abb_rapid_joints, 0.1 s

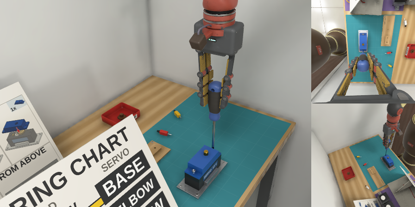R joints 2 1 35 106 0 38 89, 485 -15 216, -1 0 -100, 100 -3 -1, 31. Torso joints 269. Camera 238 565 613, 49 -68 -55, -83 -56 -5
MoveAbsJ [2.2,1.3,35.3,106.0,0.5,37.9,89.1], vmax, fine, tool0;
g_MoveTo 30.5;
Set_torso [268.8];

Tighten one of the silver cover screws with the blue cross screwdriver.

MoveAbsJ [2.1,1.4,35.3,106.0,0.3,37.7,100.2], vmax, fine, tool0;
g_MoveTo 21.5;
